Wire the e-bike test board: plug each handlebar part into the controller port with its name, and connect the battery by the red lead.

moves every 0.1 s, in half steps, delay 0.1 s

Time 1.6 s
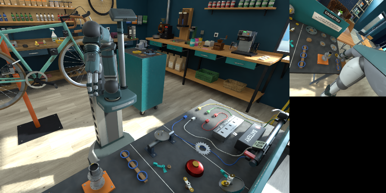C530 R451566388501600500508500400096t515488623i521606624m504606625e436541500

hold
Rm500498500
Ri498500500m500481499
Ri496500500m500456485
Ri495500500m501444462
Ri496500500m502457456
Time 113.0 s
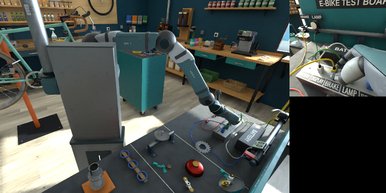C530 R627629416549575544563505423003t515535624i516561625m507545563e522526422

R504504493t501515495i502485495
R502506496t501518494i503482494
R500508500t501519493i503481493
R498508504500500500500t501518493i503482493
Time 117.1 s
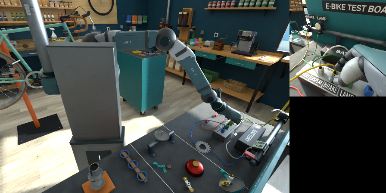C530 R627627416544580541568501427012t515527625i515567626m506544575e522523422

R502500501500500500500
hold
hold
R498498499
R499496497498500499500t500506500i500494500
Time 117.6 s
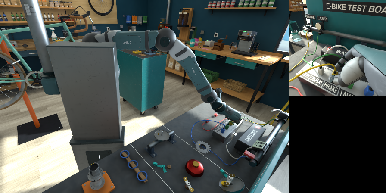C530 R627627416544580541568501427012t515527625i515566626m506544574e522523422

R499496497
Ri501494500
Rt500505500i501494500
Rt500505500i501494500
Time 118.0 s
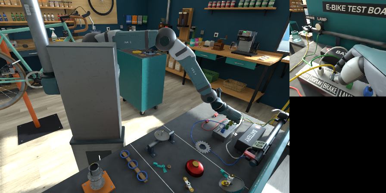C530 R627626416544580541568500427004t515533625i516560626m506544574e522523422

Rt500505500i501494500
Rt500505500i501494500
Rt500505498i500494498
Rt501515494i502484493m500500498
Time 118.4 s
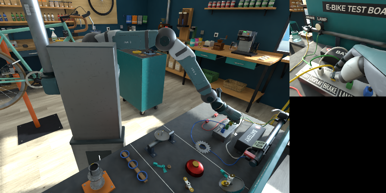C530 R627626415544580541568500427000t515537625i517555627m506544574e522522422

Rt503527488i505472487m500500497
Rt503531486i506470485m500500497
Rm500500497
Rm500500497
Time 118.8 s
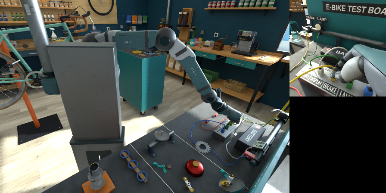C530 R627626416544580541568500427000t515538624i516553626m506544572e522523422

Rm500500497
Rm500500497
hold
R500506500m500500497
R500512500
R497518501m500500497
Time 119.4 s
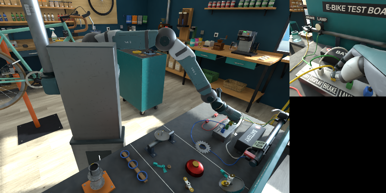C530 R627626415544580541568500427000t515538624i517553626m506544566e522523422

R496524503
R495530502
R493536501m500501498
R492538502
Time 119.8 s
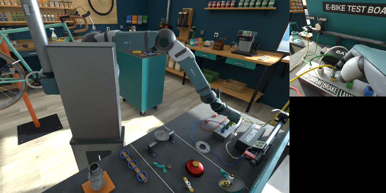C530 R627628416545579541568499427000t516538624i517553626m506544564e522525422

R492536502
hold
hold
R495520502t502529487
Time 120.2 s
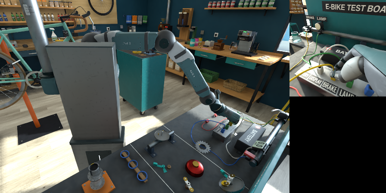C530 R627628415546579541568498427000t517538624i517553626m506545562e522525422

R497508501t500519492i503480491m500500502
R499502502t499501498i500499497m500499507
R498494499t498489500i498513499m500500507
R490478493498500499500t499486500i498515499m500498506
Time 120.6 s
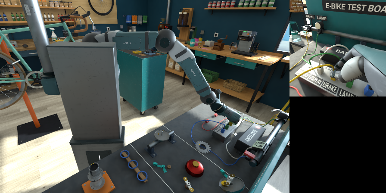C530 R627628416545580541568500427000t516538624i517554626m506545565e522524422

R480456487498502495500t499486501i498515500m500500502
R479430493496498495500t500493500i499507500m500500502
R482412504494496499500t500499500i500501500m500500502
R480402516494494499500m500500502
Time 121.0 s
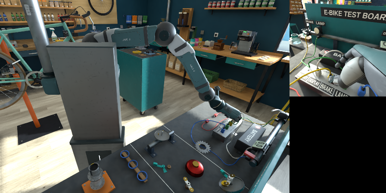C530 R623617414546579539569496427017t515524624i515570625m506544571e519510421

R469414524496494498500m500500502
R446460530505500491500m500500502
R423512534515508485500m500500502
R413548535521512482500
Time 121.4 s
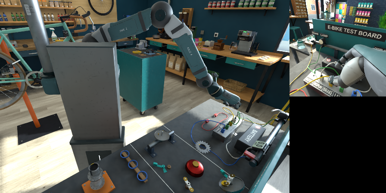C530 R615605419549577540569494428016t515525624i515569625m506543573e515497424

R417558533521512482500
R420564530519508485500
R426568528516506488500
R434570526514504491500
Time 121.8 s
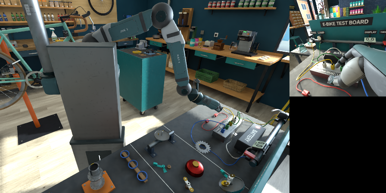C530 R598616425561565546563496422015t515525624i515569625m506543574e518504425

R439572524510502494500
R446570521506500497500
R451568519504500500500
R462556516
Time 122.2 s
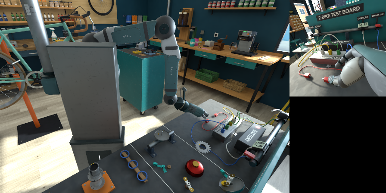C530 R588628429564560549562498421015t515525624i515569625m506543574e521513426

R473540513503500499500
R486522506
hold
hold
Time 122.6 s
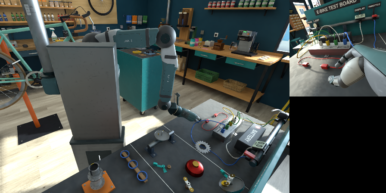C530 R581637431564558550562500421015t515525624i515569625m506543574e522521427

hold
R520506513500498500500
R543514521500496500500
R560518514
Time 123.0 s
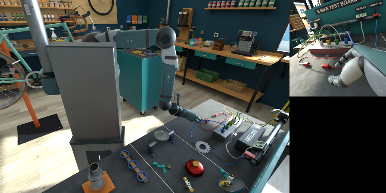C530 R586638434563558551563500422015t515525624i515569625m506543574e523523429

R564518498
R560518489502502501500
R549518485
R537518495500500500500
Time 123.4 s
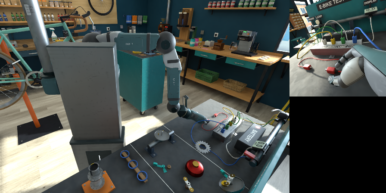C530 R598642433563558551563501422015t515525624i515569625m506543574e523529429

R525518504
R512512507
hold
R500500500t500501500
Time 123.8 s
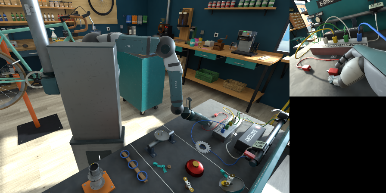C530 R601645434563558552563501423015t516525624i515569625m506543574e523532429

Rt500506499i501495499m500500499
Rt500507499i501494499m500500497
hold
Rt500506499i500495499m500500497
Rt499501501i499500501m500500503
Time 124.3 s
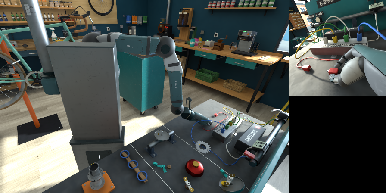C530 R601645434563558552563501423006t516532623i516564624m506543571e523532429

Ri499500501
Rt500499500i500502500
Rt500507498i501493498m500500499
Rt500510497i501490497m500500497
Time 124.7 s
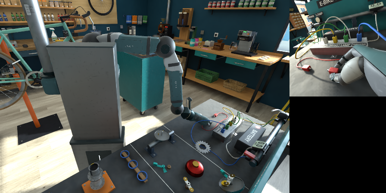C530 R601645434563558552563501423005t516533624i516564625m506543574e523532429

Rt500505499i500495500
Rm500500497
Rm500500497
Rt501506499i501495499m500500497
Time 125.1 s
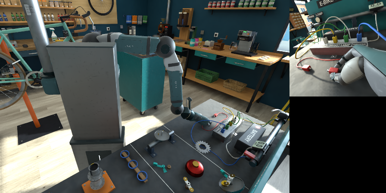C530 R601645434563558552563501423003t515534624i516562625m506543570e523532429

Ri501494498m500500497
Rt501507498m500500497
Ri501493498m500500497
R500486500496498500500t500511497i501490497m500500497
R500466500488494501500t501512497i502489497
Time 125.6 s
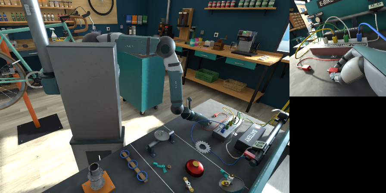C530 R601645434563558552563500423002t516535624i516561625m507543566e523532429

R502444501481490501500t501512496i502488496m500501498
R502432501476486503500t501512496
R504432502471484503500t501513496i501487496
R504444502469482504500i501486496m500501499
